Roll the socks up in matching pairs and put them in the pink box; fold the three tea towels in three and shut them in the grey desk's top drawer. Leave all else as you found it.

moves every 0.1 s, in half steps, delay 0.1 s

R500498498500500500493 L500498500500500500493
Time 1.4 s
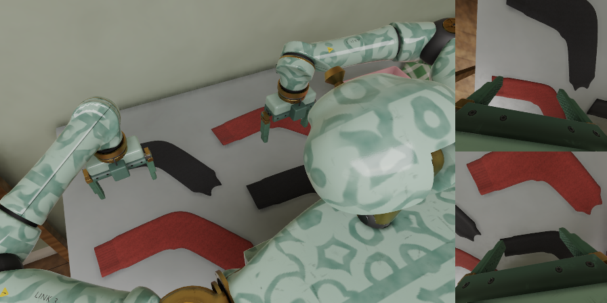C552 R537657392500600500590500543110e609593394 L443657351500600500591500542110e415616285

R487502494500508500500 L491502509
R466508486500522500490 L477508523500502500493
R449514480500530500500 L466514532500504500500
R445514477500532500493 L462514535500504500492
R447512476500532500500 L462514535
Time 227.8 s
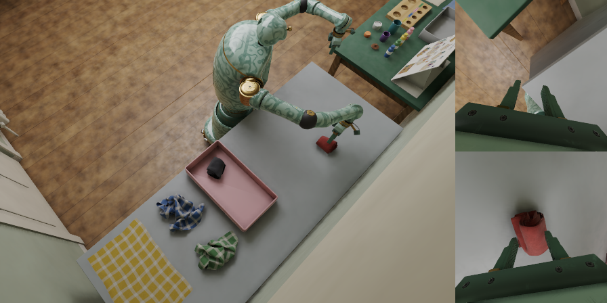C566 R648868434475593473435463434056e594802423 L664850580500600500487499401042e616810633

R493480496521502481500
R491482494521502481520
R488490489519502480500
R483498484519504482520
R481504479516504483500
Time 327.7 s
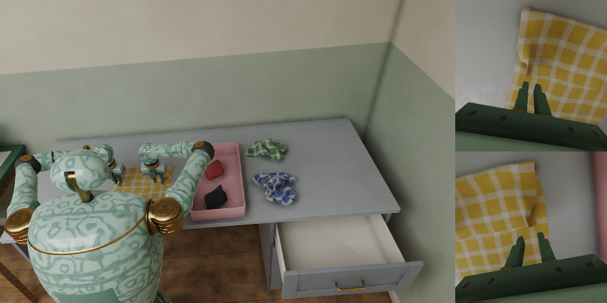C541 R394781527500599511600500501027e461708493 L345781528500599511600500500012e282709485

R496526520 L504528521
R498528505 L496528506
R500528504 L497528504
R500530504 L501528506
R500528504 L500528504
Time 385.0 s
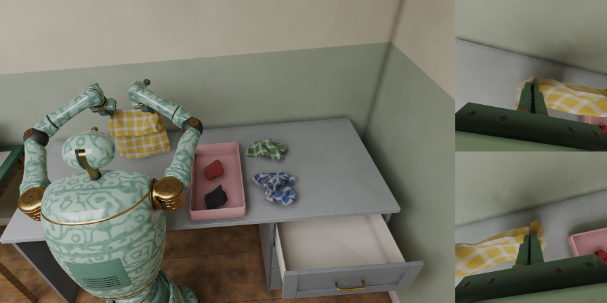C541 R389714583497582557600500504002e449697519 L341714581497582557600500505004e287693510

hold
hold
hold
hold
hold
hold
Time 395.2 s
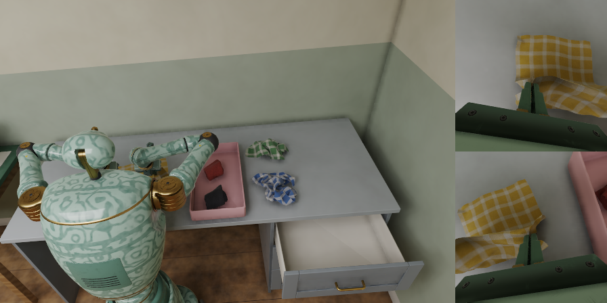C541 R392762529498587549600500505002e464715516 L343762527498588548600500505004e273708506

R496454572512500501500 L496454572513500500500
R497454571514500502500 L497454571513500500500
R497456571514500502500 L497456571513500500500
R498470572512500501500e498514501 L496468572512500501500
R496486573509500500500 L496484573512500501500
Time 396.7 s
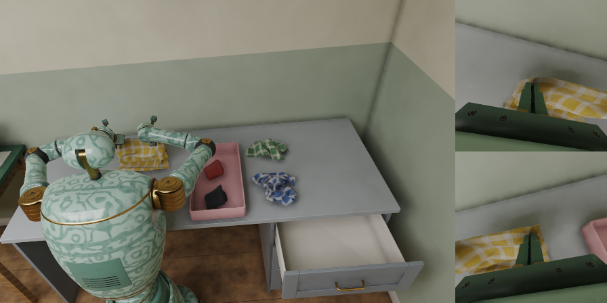C541 R390759574497575566600500505002e461726516 L341759572497575566600500505004e276720508

R502538436 L504540437
R502536436 L503536438
R502528441497500499500 L502526441
R503516443 L503514443496500500500
R503508443496500500500 L504506445
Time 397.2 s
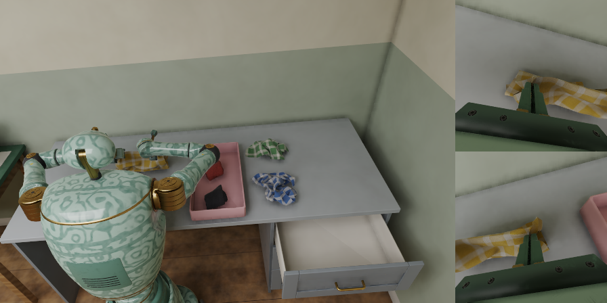C541 R390767559497575566600500505002e464731514 L342766556497575566600499504004e272724505

R503506443496500500500 L504506445496498500500
R502506445495500498500 L504506445496498500500
R502506445495500498500 L503508443496500500500
R502506445496500500500 L502506445496500500500
R504506445496500500500 L504508445496500500500
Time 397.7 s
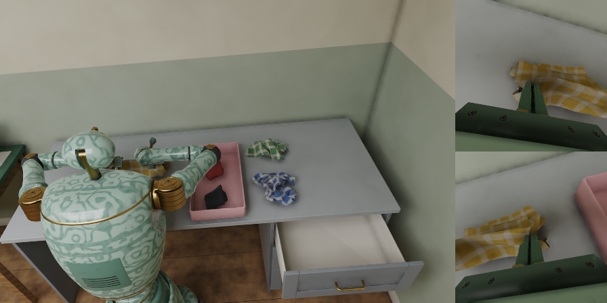C541 R391768546497577564600500505002e465731514 L343768543498577564600499505004e272723505

R504506445496500500500 L504506445496500500500
R503508447 L503506447496500502500
R501504466497500499500 L501504466
hold
R499500498
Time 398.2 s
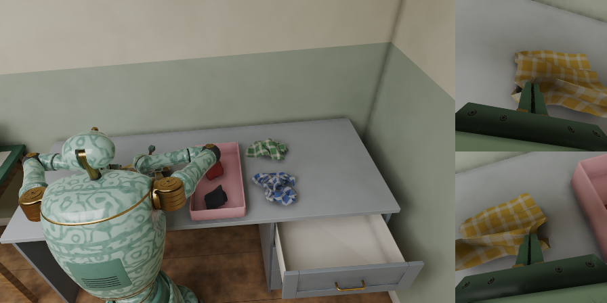C541 R392770534497579562600500505002e465730514 L343770532497579562600500505004e273723506

hold
hold
R500498500
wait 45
R500500496 L502500495497500499500
R501506475493500499500 L502506477493500499500
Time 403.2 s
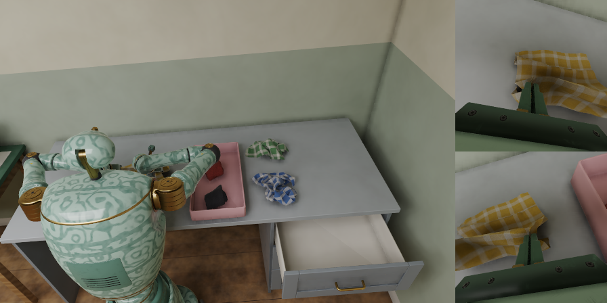C541 R392770534497579561600500505002e465730514 L343770532497579561600500505004e273723506

R502514454484500499500 L503514456486500498500
R501518444479502499500 L503518443481500498500
R500518442479502499500 L504518442479498499500
R501518444479500499500 L504518442479500499500
R502518445480500501500 L504518445479500499500
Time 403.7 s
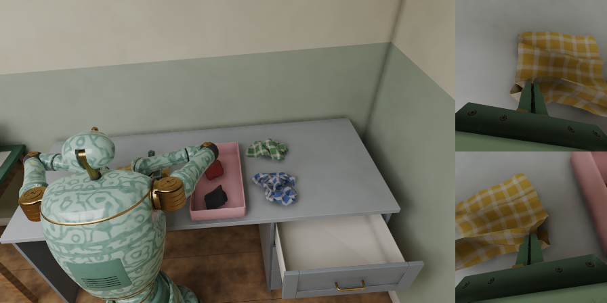C541 R392774521498588548600500504002e463728515 L344774519498588548600500505004e274722507

R502522450482500500500 L502522450481500498500
R501526457484500499500 L502526459482500500500
R501528462484500499500 L502528463484500499500
R502528463482500500500 L502528463484500499500
R502528463484500499500e501526493 L502528463484500499500
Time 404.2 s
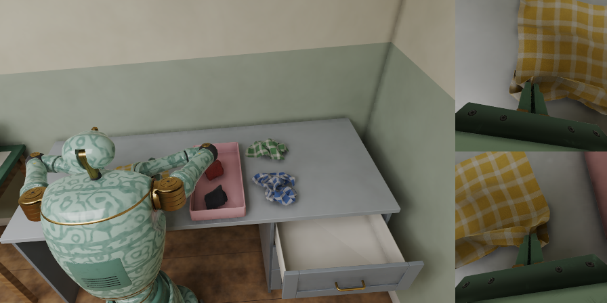C541 R392780511498593536600500504002e462730515 L344780509499593536600500505004e275724507

R503526465484500499500e500526491 L502526463484500499500
R502516477 L502516477
R500506491 L500506491496500500500
hold
hold
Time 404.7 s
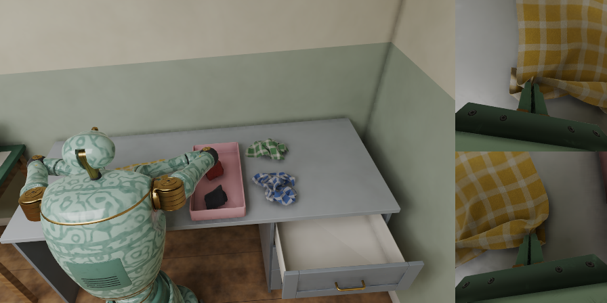C541 R392785505499596528600500504002e462735514 L345785503499596527600500505004e275728506

hold
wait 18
R501470515 L498470514
R500442531 L498442532
R497428539 L497428539
R497430539e505448506 L497428539
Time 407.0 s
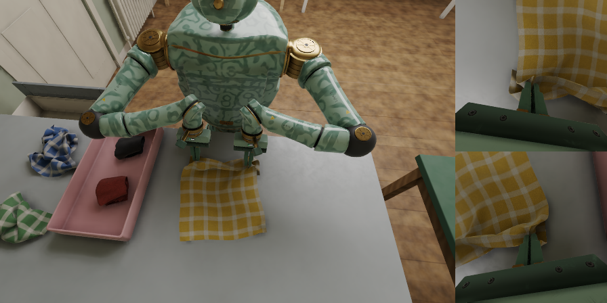C559 R469674345497596472401500512002e398622351 L517674340497596473401500511004e587616330

R495430459e493452497 L495428462497500500500
R495428462498498501500e493448497 L495428462
R495418469494498502500e498436497 L497420468493500500500
R498408477488500501500e502426499 L498408477487500502500
R498404484484500502500e502420503 L498402484484500502500
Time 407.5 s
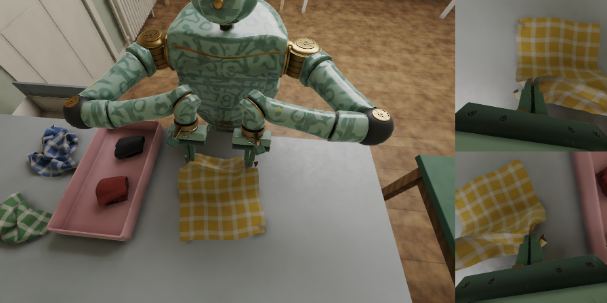C559 R468656337497596471401500511002e397611350 L516656331497596471401500511004e588604330

R498404484482500503500e505422507 L498402484484500502500
R498404484484500502500e505426511 L497404482484500502500
R500402483484500502500e505430514 L498404484484500502500
R499398488484500502500e502424520 L499400491484498502500
R500396497485500503500 L500394497484498502500
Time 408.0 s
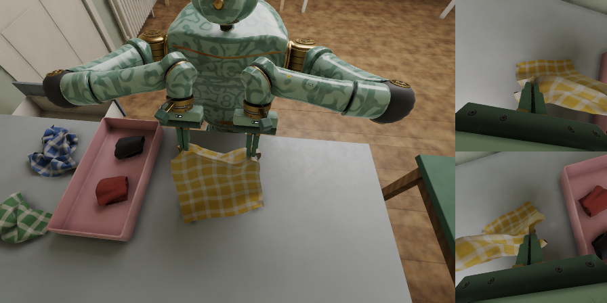C559 R467629332495590456401500511002e398587353 L515629326495590456401500511004e589583336

R500394503487500502500e507426527 L500392500486500500500e502436530
R500400500487500502500e507440527 L501400502486500500500e497446527
R500438500 L498438501e498466518
R500478500496500501500 L498478501
hold
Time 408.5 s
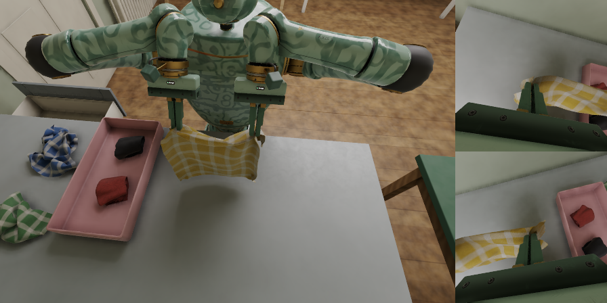C559 R467607332494585448401500511002e399575359 L515607327494585447401500511004e589572341

hold
R500498503
B494500500
B481500500
B466500500
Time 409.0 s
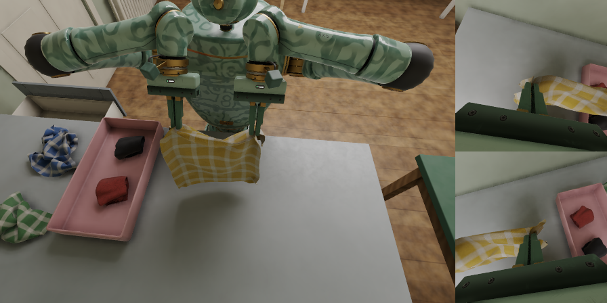C559 R467607332494585447401500511002e399574360 L515607327494585447401500511004e589571342

B453500500
B446500500
B446500500
B452500500
L500500497 B464500500
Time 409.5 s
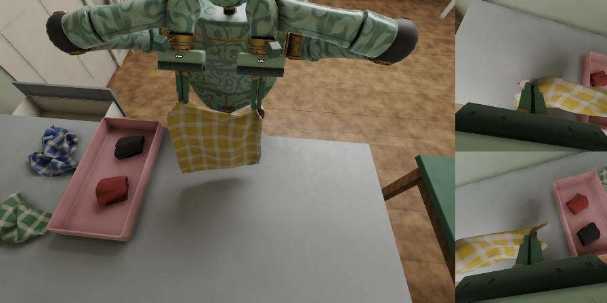C559 R470607356494585447401500511002e402574382 L518607350494585447401500511004e591571365

B481500500
hold
hold
hold
hold
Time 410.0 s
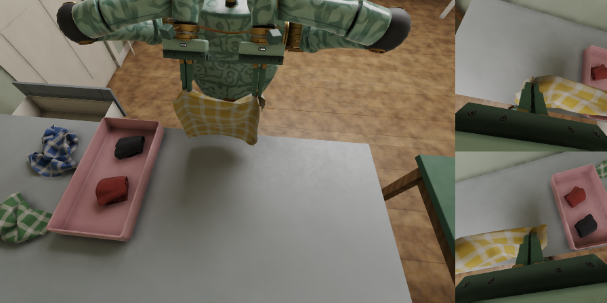C559 R471607364494585448401500511002e403575392 L519607359494585447401500511004e593571375

hold
hold
hold
hold
hold
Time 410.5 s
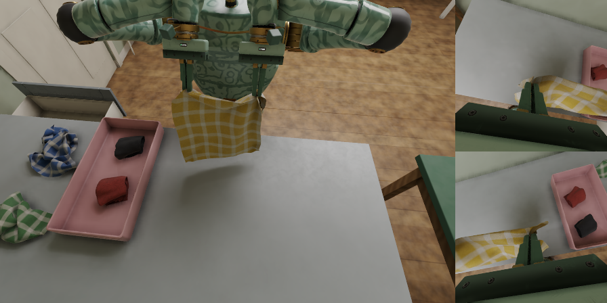C559 R471607365494585447401500511002e403575392 L519607359494585447401500511004e593571375

hold
hold
hold
hold
hold
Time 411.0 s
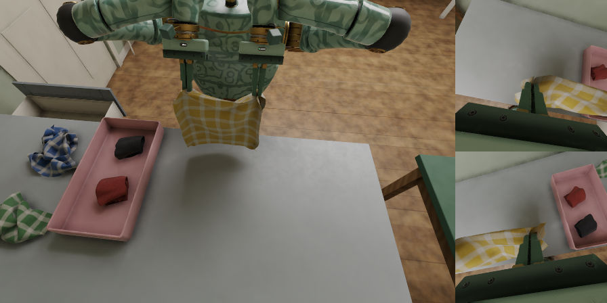C559 R471607365494585447401500511002e403575392 L519607359494585447401500511004e593571375

hold
hold
hold
hold
hold
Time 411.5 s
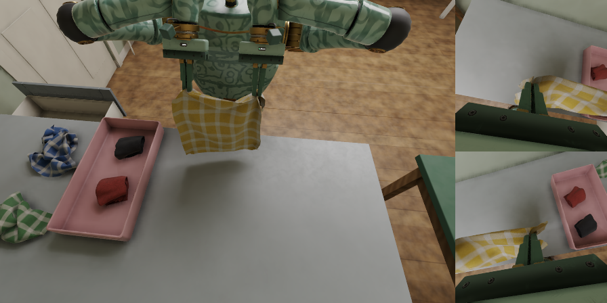C559 R471607365494585447401500511002e403575392 L519607359494585447401500511004e593571375

hold
hold
hold
hold
hold
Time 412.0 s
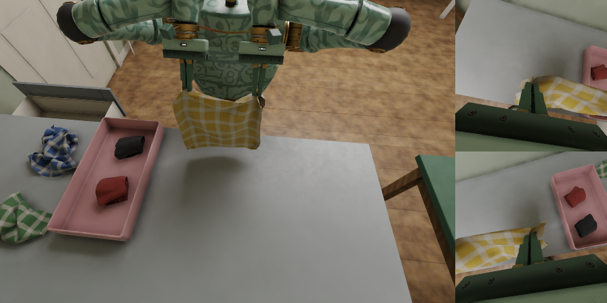C559 R471607365494585447401500511002e403575392 L519607359494585447401500511004e593571375

hold
hold
hold
hold
hold
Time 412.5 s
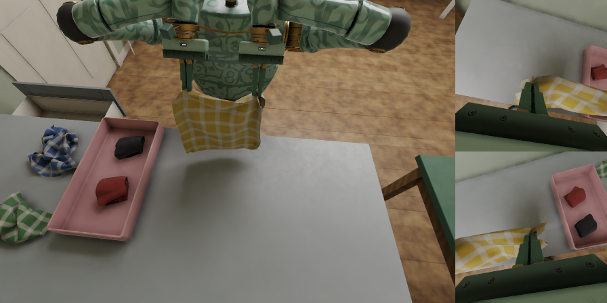C559 R471607365494585447401500511002e403575392 L519607359494585447401500511004e593571375

hold
hold
hold
hold
hold
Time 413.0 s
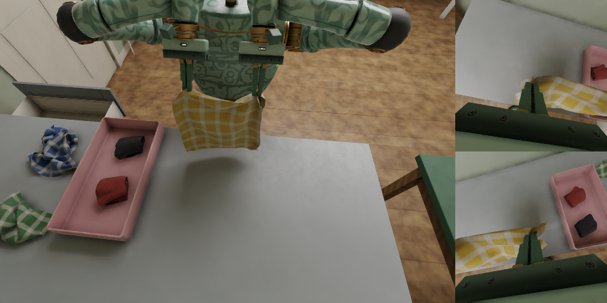C559 R471607365494585447401500511002e403575392 L519607359494585447401500511004e593571375

hold
hold
hold
hold
hold
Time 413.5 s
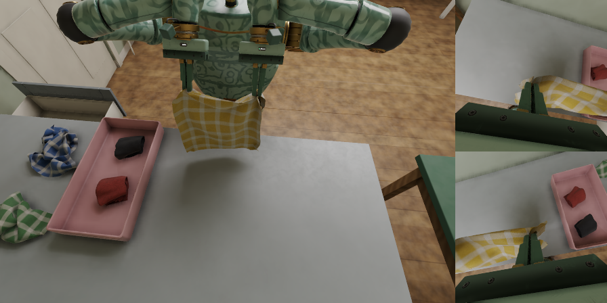C559 R471607365494585447401500511002e403575392 L519607359494585447401500511004e593571375

hold
hold
hold
hold
hold
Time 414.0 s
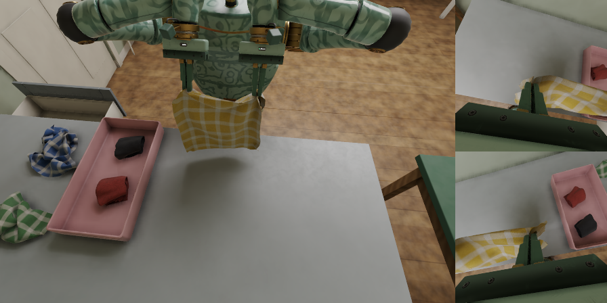C559 R471607365494585447401500511002e403575392 L519607359494585447401500511004e593571375

hold
R499528496504500499500 L499528496504500499500
R500558486509500499500 L498560487509500499500
R495578459513500498500 L495578459513500498500
R492576437516500498500e496588466 L495576437516500498500e498582462
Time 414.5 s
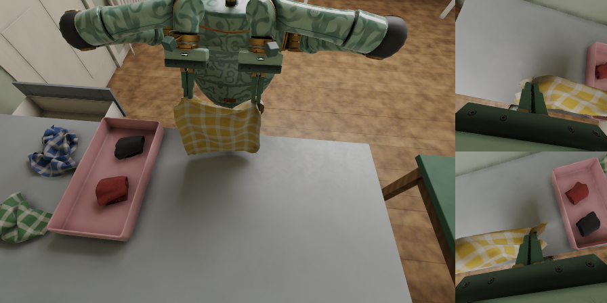C559 R471615363494587451401500511002e403579390 L519615357495587451401500511004e592575372

R491562430513500498500e501584470 L494560430514500500500
R494544433510500497500e504570478 L493544431512500499500
R492532437509500499500e506556484 L493534436509500499500
R492534437507500500500 L493534439507500500500
R493548439507500500500 L493548439506500501500
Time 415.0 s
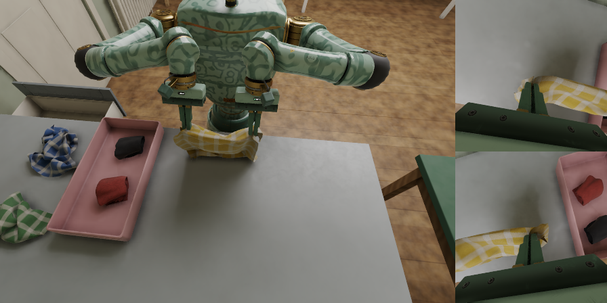C559 R469628345496592462401500511002e403597383 L517629340496592462401500511004e590592365

R494560440504500499500 L494560440506500501500
R494566443504498499500 L494566443504502499500
R495566445504498499500e520572490 L494566443504500499500
R495566445504500499500e524570493 L494566443504500499500
R494566443504500499500 L494566443504500499500
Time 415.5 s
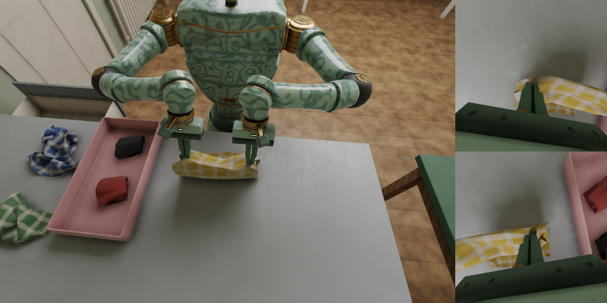C559 R467645330496595468401500511002e407613380 L515645324497595468401500511004e586606361

R493556436504500499500 L493558436504500499500
R493548429 L491548430503500500500
R492544424502500499500 L491542425503500500500
R491544425502500499500 L492544427
R489550427497500500500 L492552427496500501500
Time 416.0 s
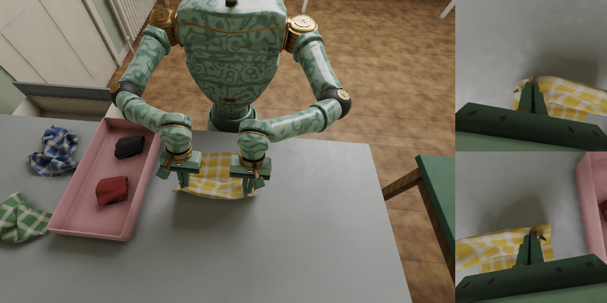C559 R465660310497596473401500511002e419626377 L513660305497596473401500511004e574618359

R490560428491498501500 L493560429491500501500
R493564429487498502500 L493566429490500503500
R494564430487500502500 L491564430487500502500
R494554443488500501500 L494554443488500501500
R495544459490500500500 L495542459491500501500
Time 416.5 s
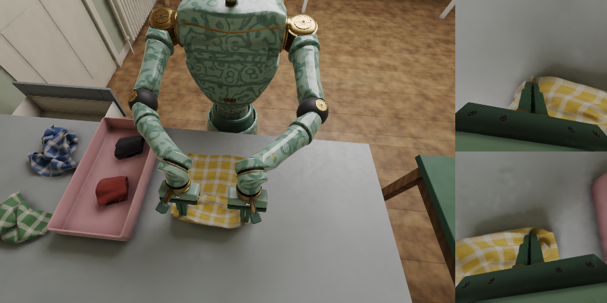C559 R463676294496595468401499511002e429630375 L511676288497594467401500511004e564625359

R497536468492498499500 L497538468493500500500
R498534470493500500500 L496536471493500500500
R499522478496500501500 L498522480
hold
hold
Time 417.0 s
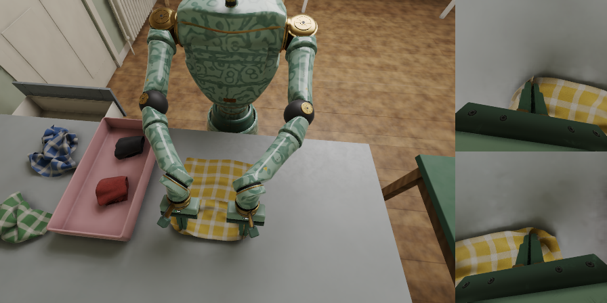C559 R462685287496593463401500511002e438631374 L511685281496593463401500511004e555629360

hold
hold
hold
R501496502
R502496503
hold
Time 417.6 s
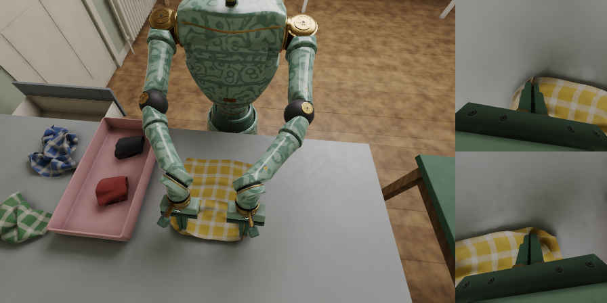C559 R463684287496593463401500511002e437631374 L511684281496593463401500511004e555629360

hold
hold
R499506498 L499504498
R498512494 L498512494
R499516491502500499500 L497516492501500502500
R499512491503500500500 L497514492
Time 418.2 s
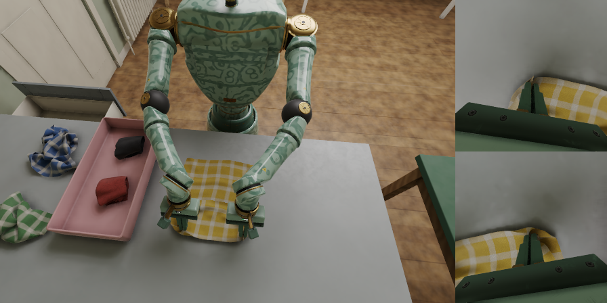C559 R462686286496593463401500511002e439631374 L510686280496593463401500511004e553629361

R498506497
L500502500500500500500
hold
hold
R500502500
hold
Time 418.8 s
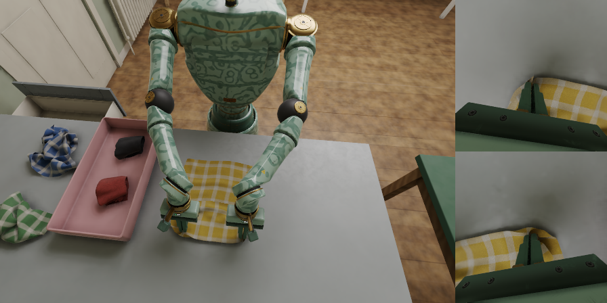C559 R462687285496593464401500511002e443629374 L510687280495593464401499511004e550628361

R498502501500500500510 L500500500502500499510
R496502501500500500507 L504500499502500499505
R493502500500500500508 L507500500500500500506
R493498500 L510500500
R492498503500500500508 L510500500500500500508
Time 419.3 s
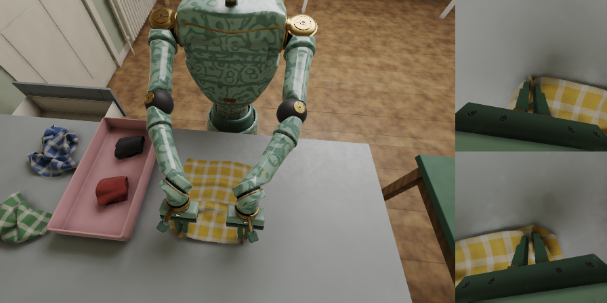C559 R461688285496593464401500511015e443629374 L511687279496593464401500511015e550628361

R490500503 L507500500
R490502500500500500507 L510500500500500500508
R493502500 L510500500
R493502500500500500508 L510502500500500500507
R490504503 L507502500
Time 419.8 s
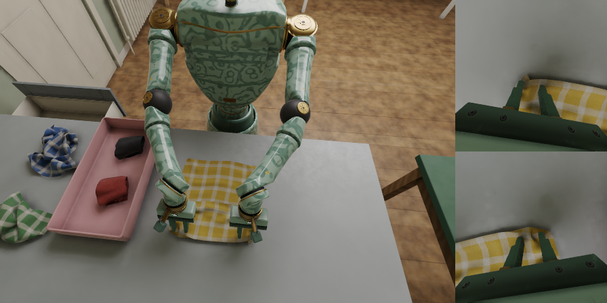C559 R459688285496593464401500511038e441630374 L513687279496593464401500511038e552629361

R490504503500500500508 L509502499500500500508
R490504503 L509502499
R490504503 L509502499
R491504501 L507502500
hold
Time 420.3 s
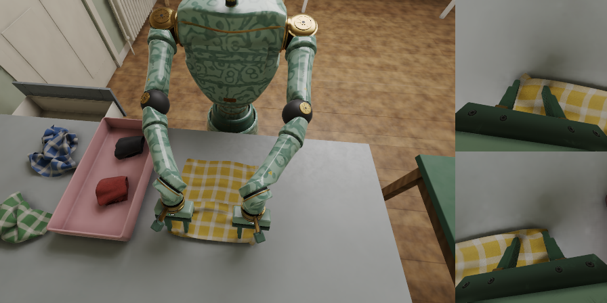C559 R457688285496593464401500511046e438631374 L515687279495593464401500511046e554629361

hold
hold
R496480501 L500476500
R498458504500500500497 L501456504500500500497
R504458526497500500500 L501456526496502501500
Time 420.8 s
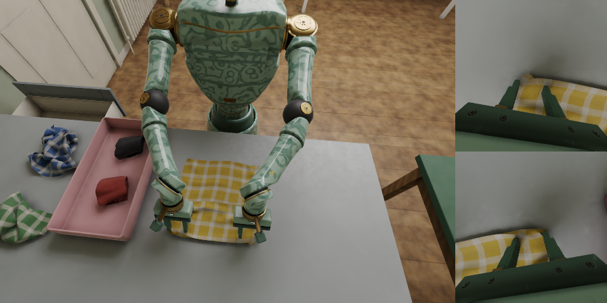C559 R457687285496593464401500511046e438630374 L515686279496593464401500511046e555629361

R506476557494500502500 L506476553494504502500
R507488571494498502500 L507488569493504500500
R509488585493498500500 L509488582493506500500
R511486601490498500500e414532542 L510486596491508501500
R512486609488498501500 L511484605490508503500e590506522
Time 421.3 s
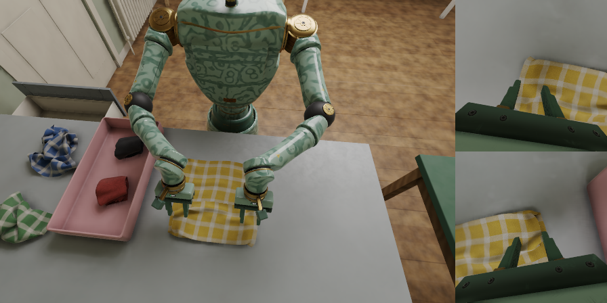C559 R458679301496591458401500510043e415640383 L517679294494591458401500515043e580633363

R512486609491498501500 L511484608491508501500
R512484609491498501500 L510484606491508501500
R512484609491496501497 L510484606491508501497
R512484609491496501500 L510484606491506501500
R511486605491498501500 L509486602491506501500
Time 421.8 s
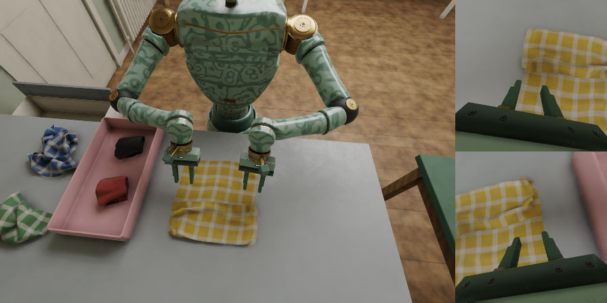C559 R461675329496586449400500508040e400643393 L520674322489586450402500522040e597633369

R509492570 L505492568
R504496529 L501496529498502501500
hold
hold
hold
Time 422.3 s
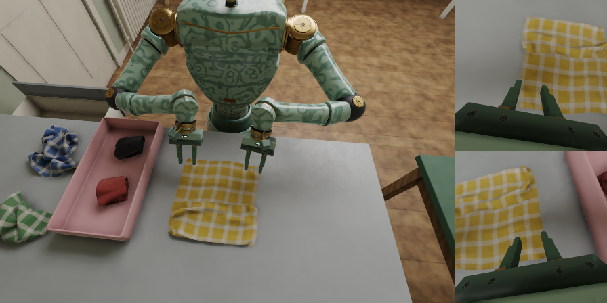C559 R462673341496584446400499507040e398644395 L521673333487584447403500524040e600633371

hold
R500500500
hold
hold
hold
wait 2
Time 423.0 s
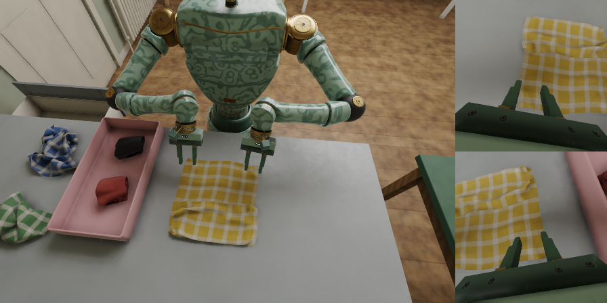C559 R462673341496584446400499507040e398644394 L521673333487584447403500524040e600633371

L500500503
hold
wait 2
R503518515499500498500 L502518516
R507538530 L504540529
R508550539 L505550538
